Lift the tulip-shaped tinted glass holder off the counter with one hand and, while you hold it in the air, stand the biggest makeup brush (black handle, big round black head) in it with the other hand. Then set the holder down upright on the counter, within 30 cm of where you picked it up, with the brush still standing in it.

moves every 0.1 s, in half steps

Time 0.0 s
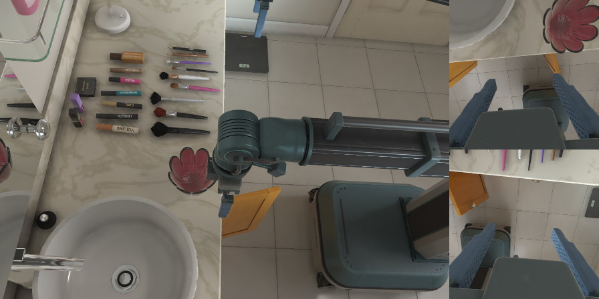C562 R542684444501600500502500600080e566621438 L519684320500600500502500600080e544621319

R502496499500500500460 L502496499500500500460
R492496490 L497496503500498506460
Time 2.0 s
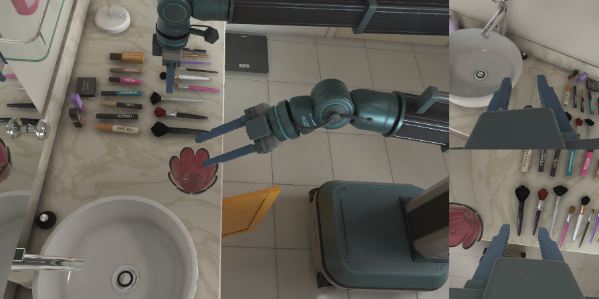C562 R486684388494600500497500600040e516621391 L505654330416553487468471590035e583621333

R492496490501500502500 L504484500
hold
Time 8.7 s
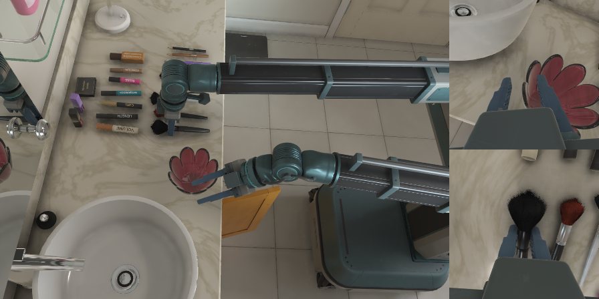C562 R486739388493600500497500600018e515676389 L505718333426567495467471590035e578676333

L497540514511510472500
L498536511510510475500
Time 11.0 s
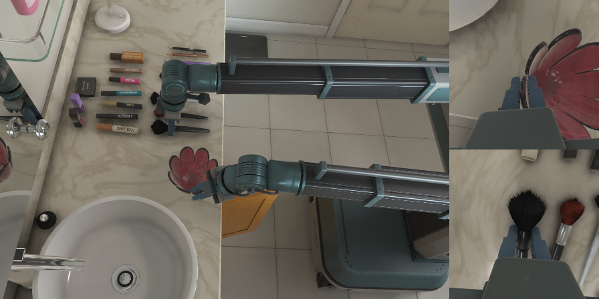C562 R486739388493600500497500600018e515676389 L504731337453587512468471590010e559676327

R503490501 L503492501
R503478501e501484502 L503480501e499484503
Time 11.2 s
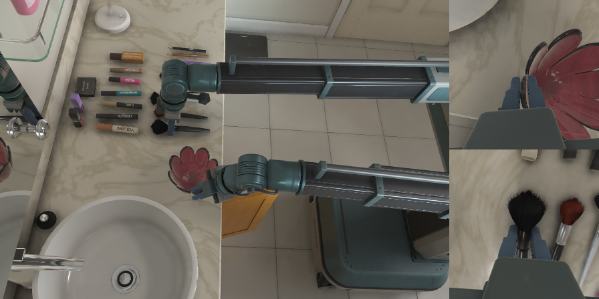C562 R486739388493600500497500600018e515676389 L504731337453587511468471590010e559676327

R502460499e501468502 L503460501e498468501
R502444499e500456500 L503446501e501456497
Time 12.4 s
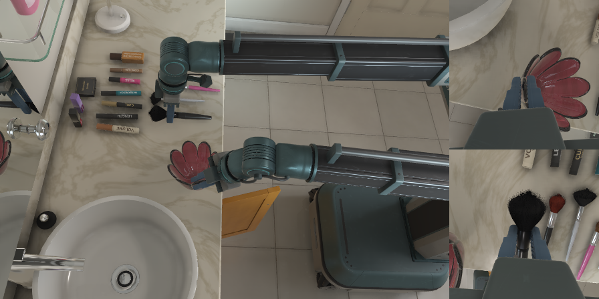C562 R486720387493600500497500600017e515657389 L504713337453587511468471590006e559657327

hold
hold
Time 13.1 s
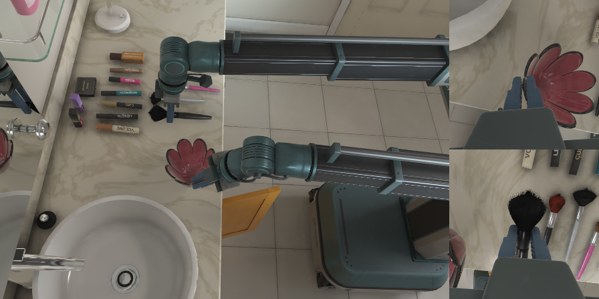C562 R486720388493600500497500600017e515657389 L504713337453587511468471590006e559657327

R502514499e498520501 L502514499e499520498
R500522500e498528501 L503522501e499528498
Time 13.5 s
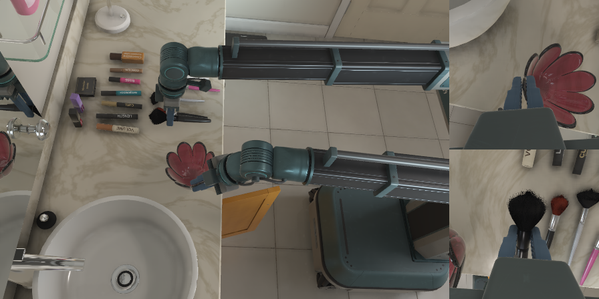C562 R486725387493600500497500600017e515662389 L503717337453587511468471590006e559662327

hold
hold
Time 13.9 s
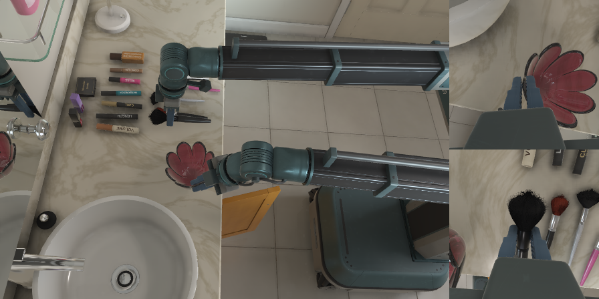C562 R486725388493600500497500600017e515662389 L504717337453587511468471590006e559662327

L502494499502500499540
L503494501501500502540
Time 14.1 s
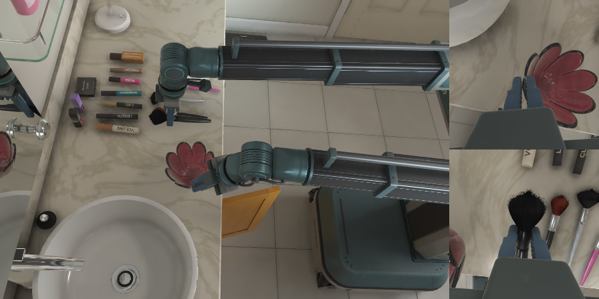C562 R486725388493600500497500600017e515662389 L503717337453587511468471590011e559662327

L503494501501500502540
L502496499500500500540
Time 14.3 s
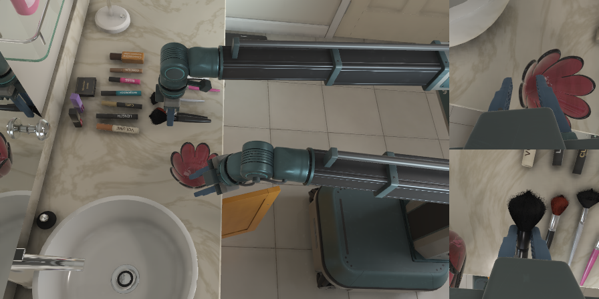C562 R486725388493600500497500600017e515662389 L504717337452587511468471590040e559662327

L502496499500500500527
hold
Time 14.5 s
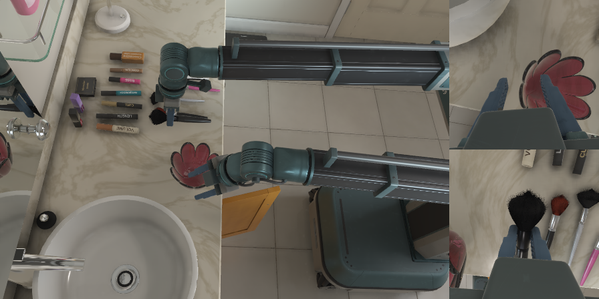C562 R486725388493600500497500600017e515662389 L504717337452587511468471590046e559662327

hold
hold
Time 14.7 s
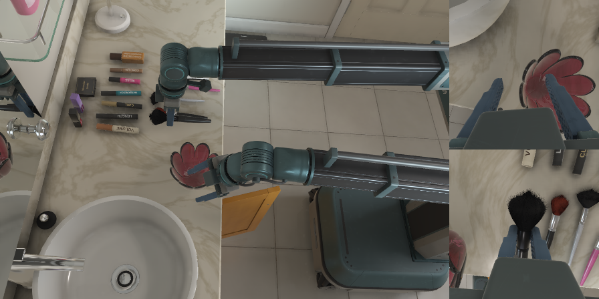C562 R486725388493600500497500600017e515662389 L504717337452587511468471590060e559662327

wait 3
R503498501 L502500499
R503510501e501516502 L502512499e496516500
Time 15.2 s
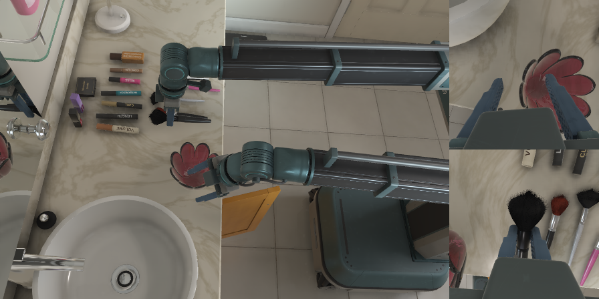C562 R486725388493600500497500600017e515662389 L504717337453587511468471590060e559662327

R502528499e500532500 L500528500e496532500
R502542499e498542501 L500542500e494542500
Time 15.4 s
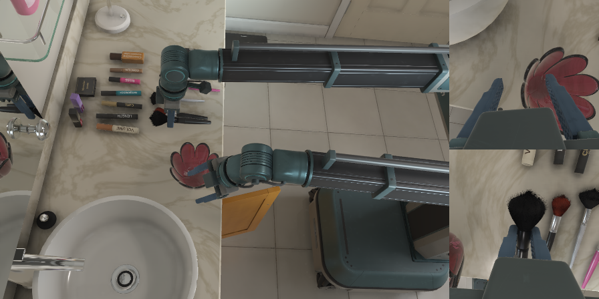C562 R486728388493600500497500600017e515665389 L504720337453587511468471590060e559665327

R502546499e498546501 L502548499e494546500
R502544499e498544501 L503544501e496544500
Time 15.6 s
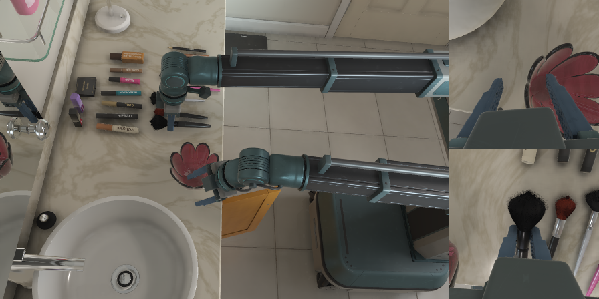C562 R486734388493600500497500600017e515671389 L504726337453588511468471590060e559671327

R502534499e501540502 L503534501e500540500
R502518499e501522502 L502518499e500522500
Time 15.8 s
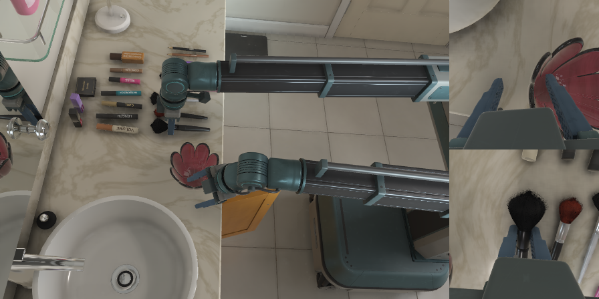C562 R486738387493600500497500600017e515675389 L504730337453587511468471590060e559675327

L502502499
R503492501
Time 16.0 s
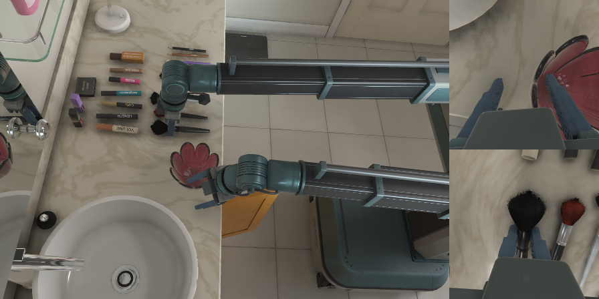C562 R486739387493600500497500600017e515676389 L504731337452587511468471590060e559676327

hold
hold
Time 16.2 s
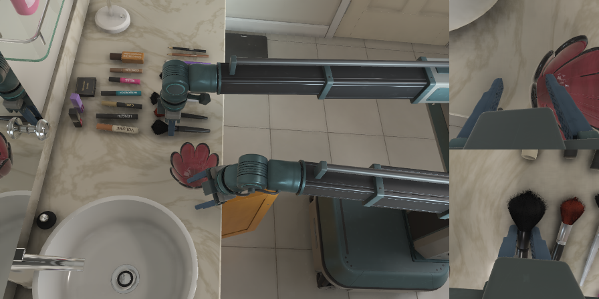C562 R486739388493600500497500600017e515676389 L504731337452587511468471590060e559676327

R500494500 L506496515500494500500
L510496526500488500460
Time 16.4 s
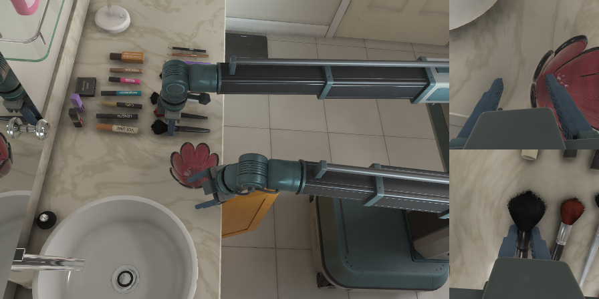C562 R486739388493600500497500600017e515676389 L504731338452587511466471589060e559676329

L509496518500492500460
L504496505500498500460
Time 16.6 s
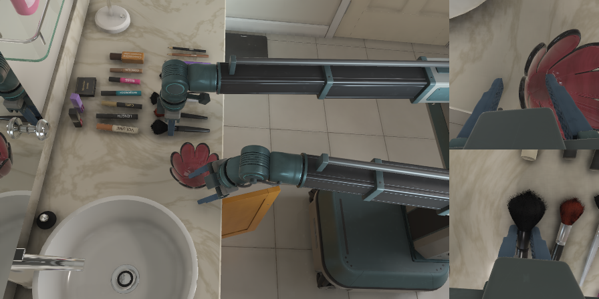C562 R486739388493600500497500600017e515676389 L505731341452587509463471588060e560676331

hold
hold
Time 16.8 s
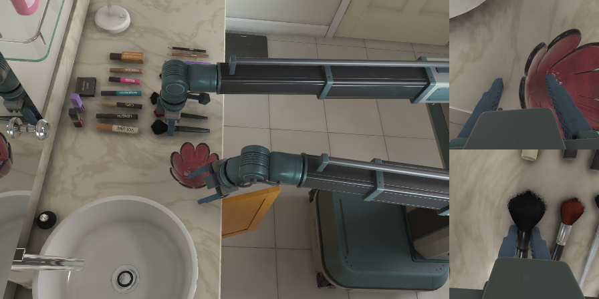C562 R486739388493600500497500600017e515676389 L505731341452587509463471588053e560676331

L503496501500500500460
L503496501500500500461
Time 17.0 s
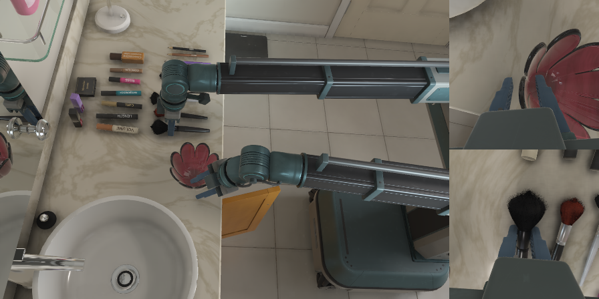C562 R486739388493600500497500600017e515676389 L505731341452587509463471588024e560676331

hold
hold
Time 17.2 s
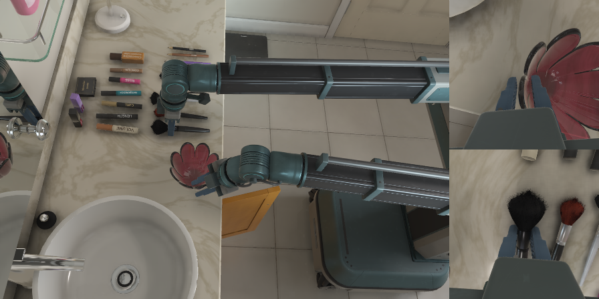C562 R486739388493600500497500600017e515676389 L505731341452587509463471588020e560676332

hold
hold
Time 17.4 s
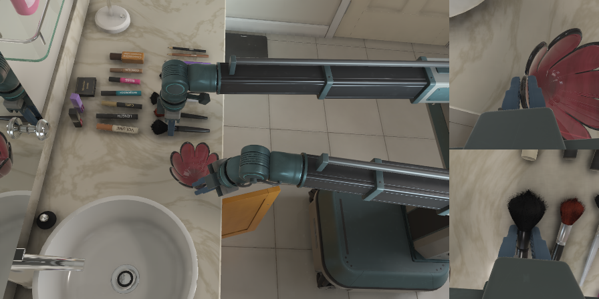C562 R486739388493600500497500600017e515676389 L505731341452587509463471588010e560676331

hold
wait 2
R502490499 L502492499
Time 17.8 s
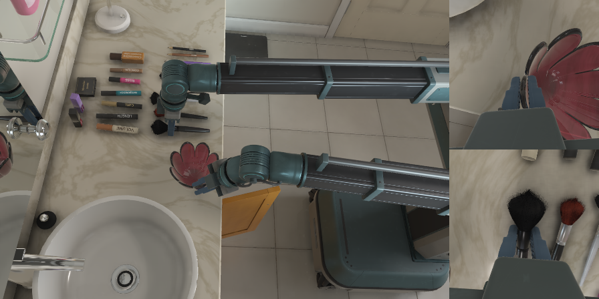C562 R486739388493600500497500600017e515676389 L505731341452587509463471588010e560676331

R502478499e501484502 L502478499e497484499
R503460501e501468502 L502460499e499468498
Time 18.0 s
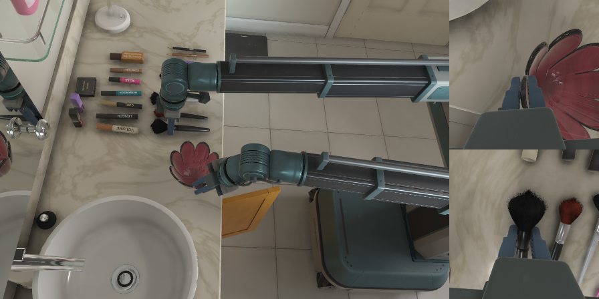C562 R486737387493600500497500600017e515675389 L505729341453588508463471588010e560675332

R503444501e501458502 L503446501e501458497
R503436501e503454501 L503436501e507454497
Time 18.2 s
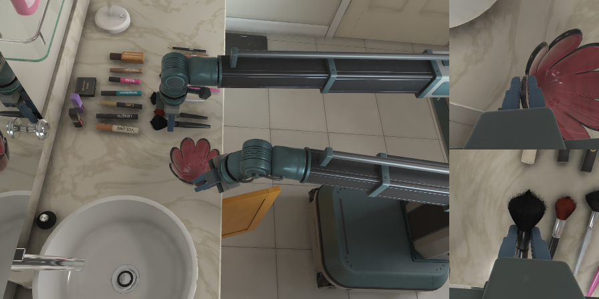C562 R486732388493600500497500600017e515670389 L505724341452587508463471588010e560670332

R502436499e503456501 L503436501e507456497
R502438499e500456500 L502440499e503456497
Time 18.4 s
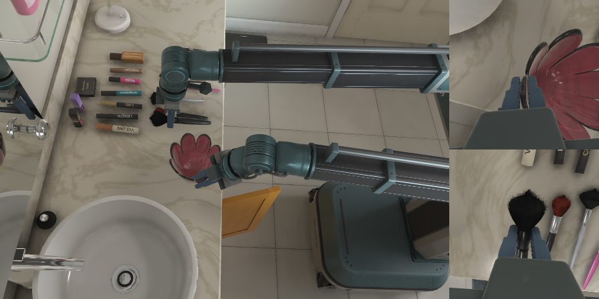C562 R486727388493600500497500600017e515665389 L505718341451587509463470588010e561665332

R502444499e498456501 L502446499e497456497
R502456499e496462501 L502458499e491462499
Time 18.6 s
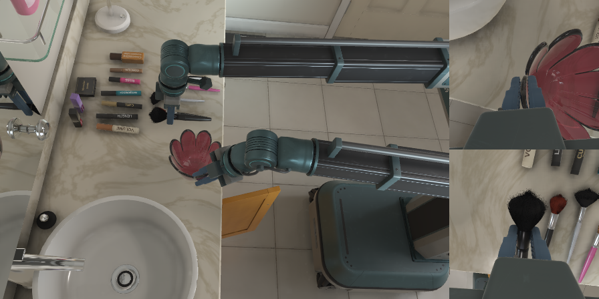C562 R486722388493600500497500600017e515660389 L505714341452587509463471588010e561660331

hold
L503492501502500499500
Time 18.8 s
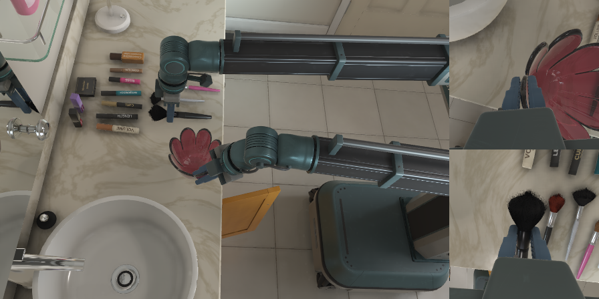C562 R486720388493600500497500600017e515657389 L505712341452588508463471588010e560657332

hold
hold
R503494501
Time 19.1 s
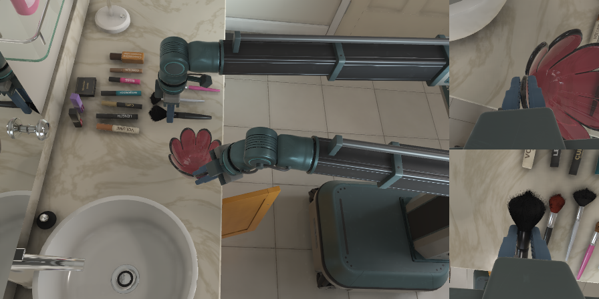C562 R486720387493600500497500600017e515657389 L505713341452588509463471588010e560657331

R502494499499500503500
R500492496495496510500
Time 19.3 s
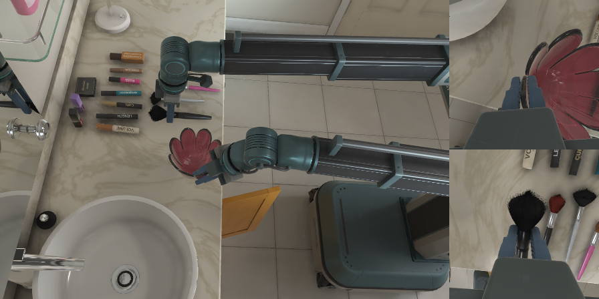C562 R486720387492600499496500600017e515657389 L505713341452588509463471588010e560657331

R500488494494492517500
R500484489490490525500
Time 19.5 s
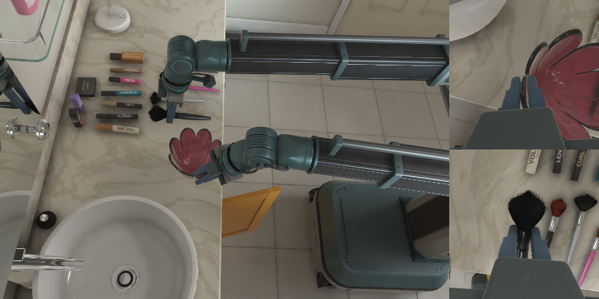C562 R485720386485599496493503600017e519657390 L505712341453588509463471588010e560657331

R501480485489490532500
R502474484488488535500
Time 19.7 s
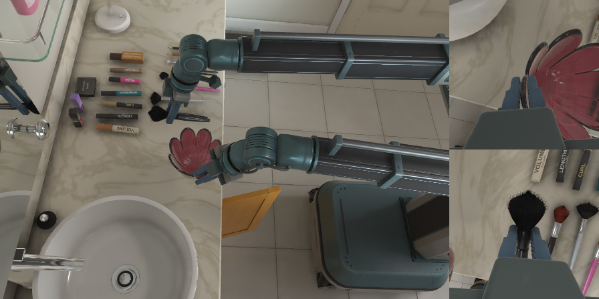C562 R485718385473596491488506599017e525657391 L505712341453588509463471588010e560657331

R504470481488488535500
R505466481488488535500
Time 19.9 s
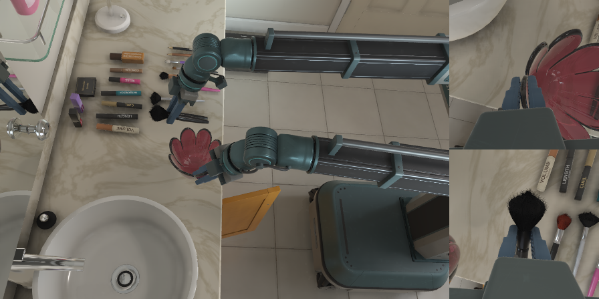C562 R485715383462591485483508598017e533657393 L505712341453588509463471588010e560657331

R509462479490486534500
R514458480489486532500
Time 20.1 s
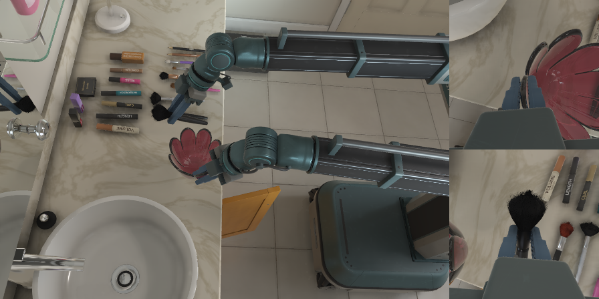C562 R486711380452585480476510597017e540657394 L505712341453588509463471588010e560657331

R515452479487488533500
R518448480487488533500
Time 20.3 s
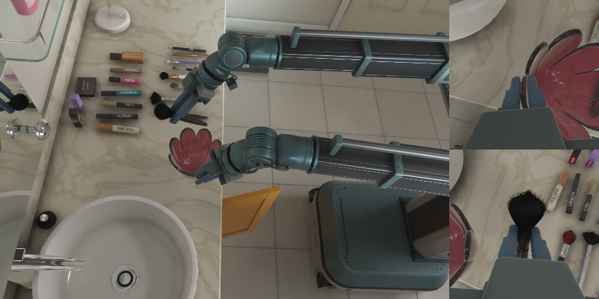C562 R488706378443578474471511595017e547657395 L505712341453588509463471588010e560657331

R523444481488488535500
R529440480488488535500
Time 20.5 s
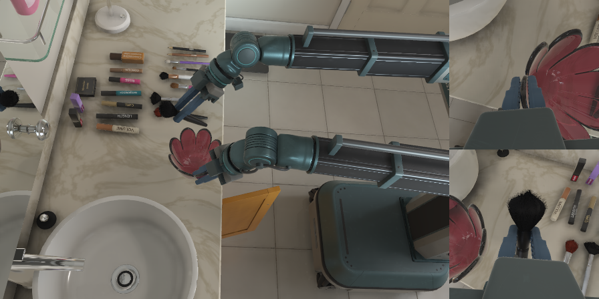C562 R490701376435569468465511593017e554657397 L505712341453588509463471588010e560657331

R531438480487488533500
R535436480487486533500
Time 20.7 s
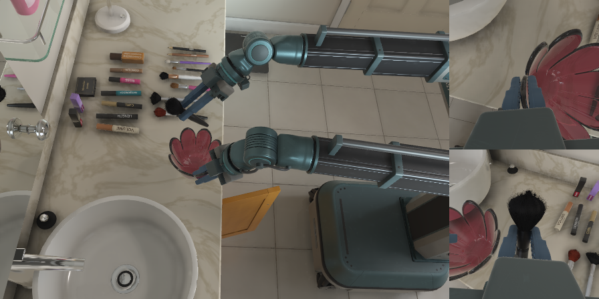C562 R494695374429559461460511591017e561657398 L505712341453588509463471588010e560657331

R540434480490486534500
R544430481488488535500
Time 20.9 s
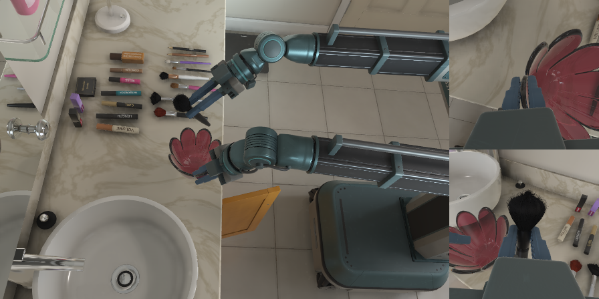C562 R498688372425549456454509588017e568657400 L505712341453588509463471588010e560657331

R549428481487488533500
R554426484487488533500
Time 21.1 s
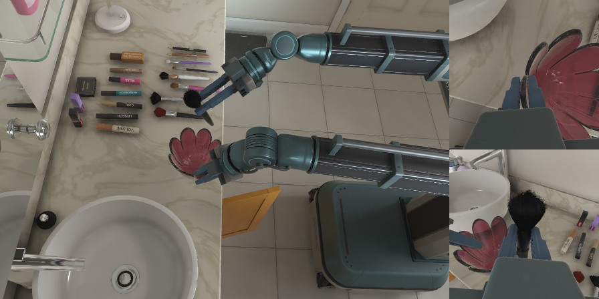C562 R503681370422537450449507586017e575657401 L505712341453588509463471588010e560657331

R553424482488486535500
R543426473488486535500
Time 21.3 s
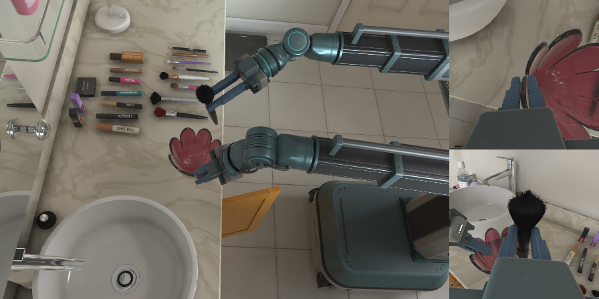C562 R508673368420525445444504583017e582657402 L505712341453588509463471588010e560657331

R525432458488488530500
R482456443493492520500
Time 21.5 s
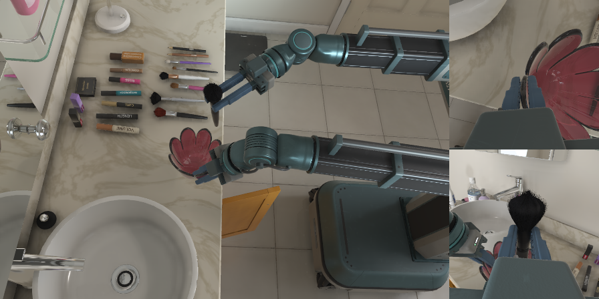C562 R510667363421515441441501581017e585657401 L505712341453588509463471588010e560657331

R445486435498496505500
R436522441505500490500
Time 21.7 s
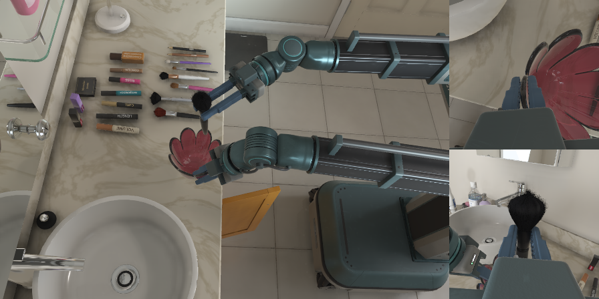C562 R502667356421516441440501580017e579657396 L505712341453588509463471588010e560657331

R445550453510502477500
R464564469512504470500
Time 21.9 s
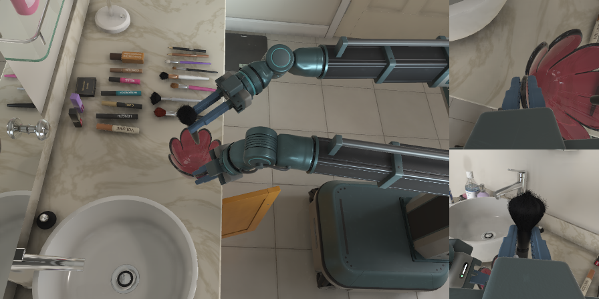C562 R497674351423526442441504581017e572657391 L505712341453588509463471588010e560657331

R479570480513504467500
R487568490513504467500
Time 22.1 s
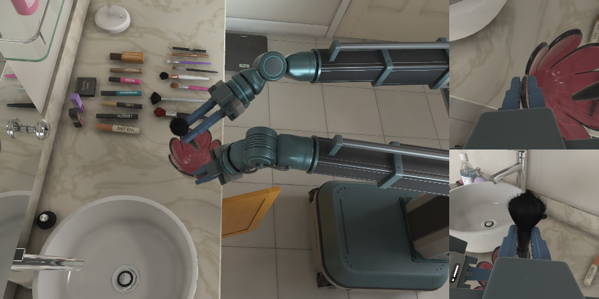C562 R495682349426538445443507582017e567657387 L505712341453588509463471588010e560657331

R490564491514502469500
R495554491511502474500
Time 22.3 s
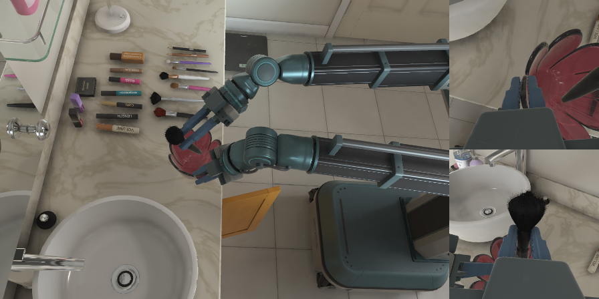C562 R493688348430549448445509583017e563657385 L505712341453588509463471588010e560657331

R497544493510502477500
R499534496507502480500
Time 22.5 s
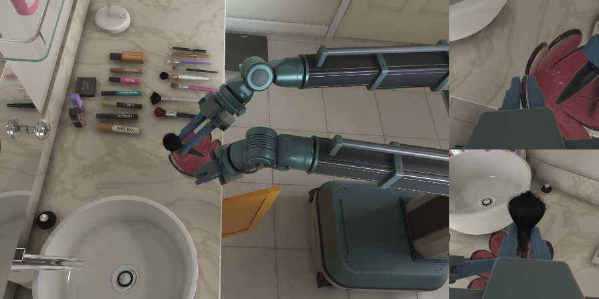C562 R493693348434557450446511584017e560657383 L505712341453588509463471588010e560657331

R499524498505502485500
R500510500
